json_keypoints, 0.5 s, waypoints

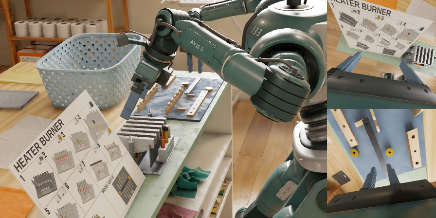R 372 -566 70, 1 4 -100, 97 -25 0, 30. L 386 336 313, 47 -3 -88, -7 -100 -1, 110. Base. Camera 88 1441 792, 19 -90 -40, -98 -18 -5
{"right": {"points": [371.7, -571.0, 189.9, 348.1, -559.8, 70.1, 396.6, -572.5, 69.9]}, "left": {"points": [330.0, 339.4, 418.8, 381.8, 271.3, 312.5, 390.8, 401.0, 313.3]}, "base": [0.0, 0.0, 0.000]}

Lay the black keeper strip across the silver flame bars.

{"right": {"points": [375.3, -576.2, 141.2, 350.4, -566.4, 21.6, 400.1, -572.5, 21.3]}, "left": {"points": [330.0, 339.4, 418.8, 381.8, 271.4, 312.4, 390.8, 401.1, 313.3]}}
